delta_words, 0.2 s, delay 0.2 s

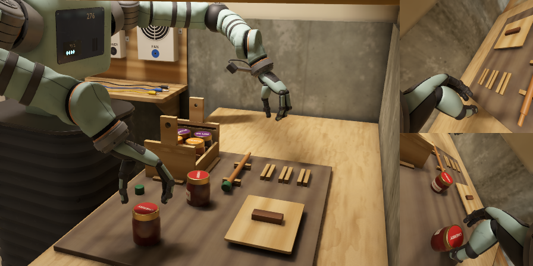R -101 369 696, 1 99 -13, 100 0 9, 59, tips 13 4 105, 20 75 106, 6 75 106. L 197 329 1081, 0 100 0, -76 0 65, 18, tips 12 -23 105, 20 -54 106, 6 -54 105. Base. Camera 1272, 0 33 94, 100 0 0

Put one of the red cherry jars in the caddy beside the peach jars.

R down 5 tipaway 0 close 1t500500500i500500500m500501500 L right 0 tipaway 0 close 1t500500499i500500499m500500500 B500500500
